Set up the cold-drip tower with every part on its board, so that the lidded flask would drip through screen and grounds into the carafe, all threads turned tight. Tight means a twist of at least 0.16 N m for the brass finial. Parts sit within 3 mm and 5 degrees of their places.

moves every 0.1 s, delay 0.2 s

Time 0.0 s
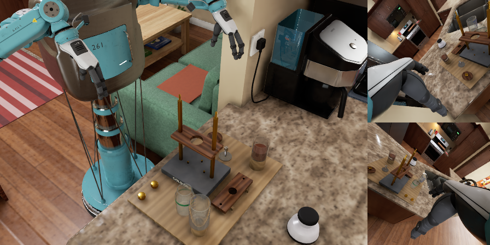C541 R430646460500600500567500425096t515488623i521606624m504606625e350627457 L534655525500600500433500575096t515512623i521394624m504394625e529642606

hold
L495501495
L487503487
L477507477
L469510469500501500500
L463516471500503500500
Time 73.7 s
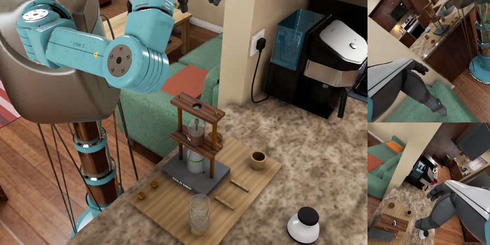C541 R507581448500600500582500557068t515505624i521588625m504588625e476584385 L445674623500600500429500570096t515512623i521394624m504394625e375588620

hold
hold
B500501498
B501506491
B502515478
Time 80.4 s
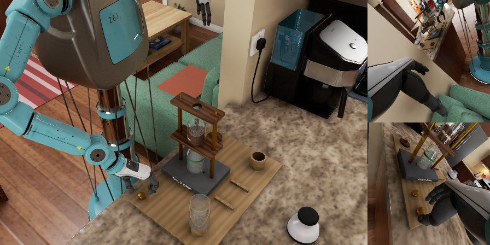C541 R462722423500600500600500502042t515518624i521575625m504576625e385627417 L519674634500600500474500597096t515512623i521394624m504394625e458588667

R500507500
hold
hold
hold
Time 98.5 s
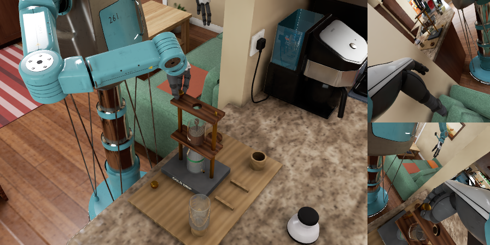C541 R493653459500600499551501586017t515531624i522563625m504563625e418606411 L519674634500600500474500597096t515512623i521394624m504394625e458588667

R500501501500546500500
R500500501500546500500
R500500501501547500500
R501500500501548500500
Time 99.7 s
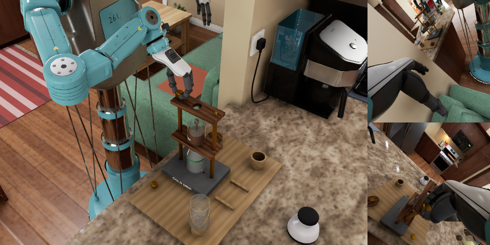C541 R494652459501600500576500435017t514531624i522564625m504564625e431612417 L519674634500600500474500597096t515512623i521394624m504394625e458588667

hold
hold
R500499500500496500500t502506499i499496499m500498499
R500500500500491500500t500501500i500499500m500499500
R499500500500481500500t500499500i500501500m500501500e482493490
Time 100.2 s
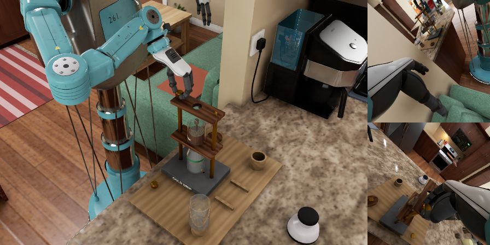C541 R494652459500600500576500435017t514531624i522564625m504564625e431612417 L519674634500600500474500597096t515512623i521394624m504394625e458588667

R499500500500471500500t500499500i500502500m500502500
R499501500501462501500t499498500i500502500m500503500
R499501500501456501500t500497500i500503500m500503500
R498500499501453500500i500503500m500503500
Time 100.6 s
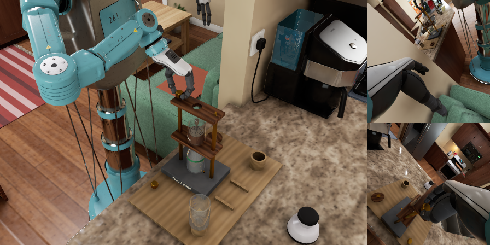C541 R494652459500600499593500463021t515530624i522565626m504565625e421609412 L519674634500600500474500597096t515512623i521394624m504394625e458588667

R499500499501452499500t500497500i500503500e477486493
R500500499501453499500m500502500
R500500499500454500500t500498500
R500500499500453500500
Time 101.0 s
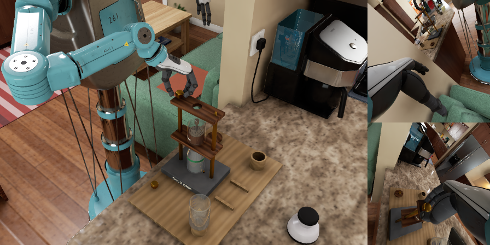C541 R493653459500600500595501530027t515526624i522569626m504568625e411604409 L519674634500600500474500597096t515512623i521394624m504394625e458588667

R500500499500452500500
R500500499500452500500
R500500500501452500500
R500500500501451500500
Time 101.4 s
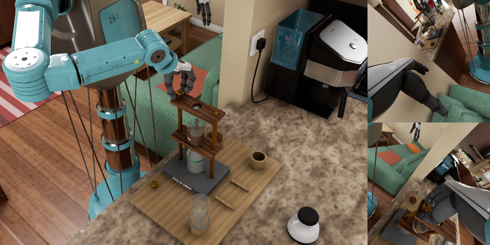C541 R493653458500600499555501583029t514525624i522569626m504569625e418605411 L519674634500600500474500597096t515512623i521394624m504394625e458588667

R501499499500451500500
R501499499499452500500e541498519
R501500499499453500500
R501500499499456500500
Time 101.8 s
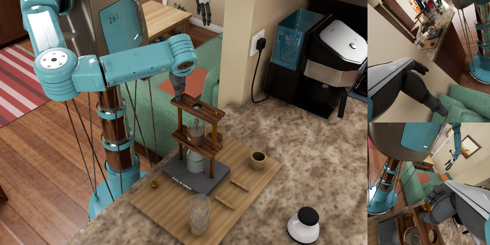C541 R493653458500600501488499599029t514525624i522569626m504569625e435607417 L519674634500600500474500597096t515512623i521394624m504394625e458588667

R501500499499462500500
R501499500499477500500
R500500500499491500500
hold
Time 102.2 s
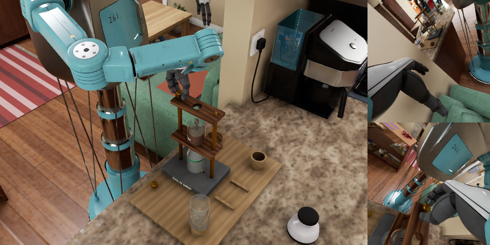C541 R494652458500600500435500576029t514525624i522569626m504569625e446606425 L519674634500600500474500597096t515512623i521394624m504394625e458588667

hold
hold
hold
hold
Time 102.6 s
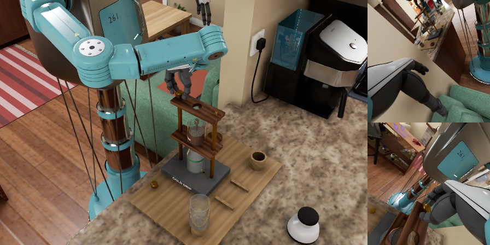C541 R494652458500600500432500573029t514525624i522569626m504569625e447606425 L519674634500600500474500597096t515512623i521394624m504394625e458588667

R500500500500502500500t501501500i499497499m500498500
R500500500500504500500t501507500i499491499m500493500
R500500500500505500500t501511500i500488500m500489500
R500500500500507500500t500508500i500492500m500492500e493498495
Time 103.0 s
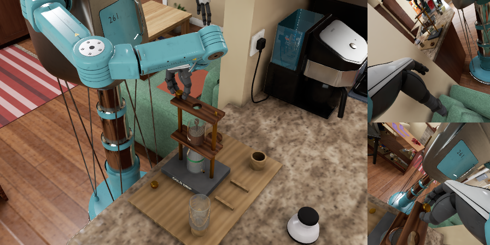C541 R494652458500600500434500575025t515526624i521566625m504567625e446606425 L519674634500600500474500597096t515512623i521394624m504394625e458588667

R499500500500516500500t500501499i500501499m500502499
R500501499500525500500t501505498i499499498m501502499
R500502500500536500500t502509496i499497497m501500498
R499501501500544499500t501508498e463501479
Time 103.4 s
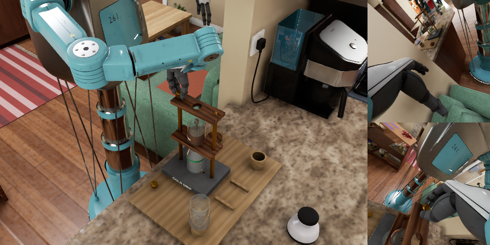C541 R494652458500600499452500588019t515530624i521563625m504565625e441606421 L519674634500600500474500597096t515512623i521394624m504394625e458588667

R499500501500548499500t501508498i500494499m500495499
R500501501501549500500
R500501501501549500500
R500501501500549500500e464493488
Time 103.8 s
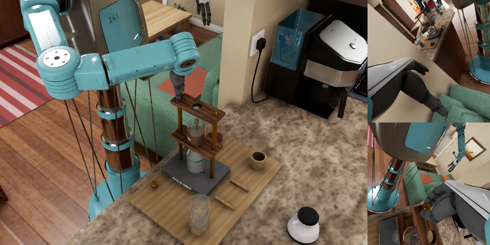C541 R493653458500600499518501598017t515532623i521562625m504564625e426606413 L519674634500600500474500597096t515512623i521394624m504394625e458588667

R500501501500548500500
R500501500501547499500
R500501501501547500500e484502497
R500501501500547500500
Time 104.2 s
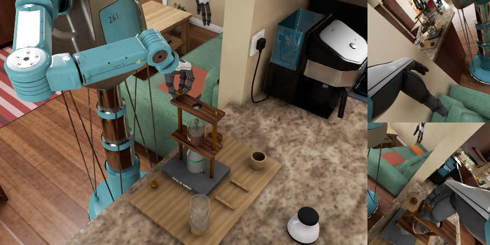C541 R493653459500600499577500564017t515531624i521562625m504564625e413604409 L519674634500600500474500597096t515512623i521394624m504394625e458588667

R501501500500548500500
R501501500500549500500
R501500500500550500500
R501500500500549500500
